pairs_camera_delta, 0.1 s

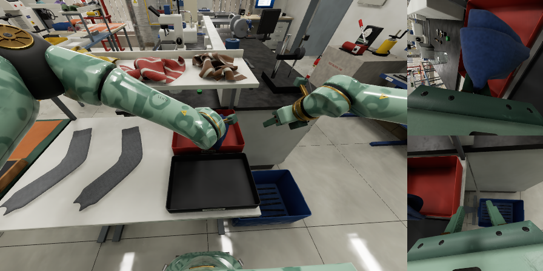R 261 -49 508, -17 18 97, 95 -22 21, 50. L -6 -39 512, -4 -12 99, 4 99 12, 8. Base. Head -3 48. Camera 505, 0 -67 -74

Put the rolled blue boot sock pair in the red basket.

L: position x=+14 y=-11 z=+22 rotation rx=+2.9 ry=+0.0 rz=+0.0 grip=-3 | base forward=+0 left=+0 turn_left=+0.0 | head pan=-0.1 tilt=+0.1
